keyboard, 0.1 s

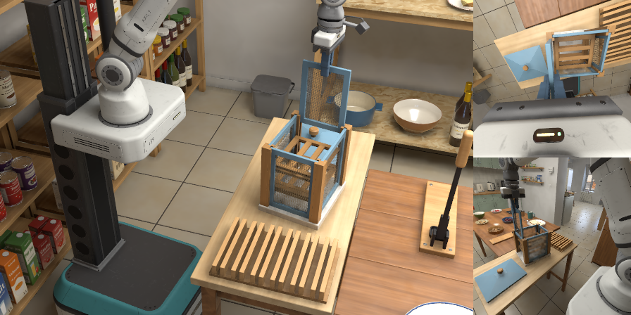R 240 748 1425, 0 100 0, -48 0 -88, 8. Camera 1122, 0 59 81, 100 0 0

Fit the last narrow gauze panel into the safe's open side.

> f21 s1 x8
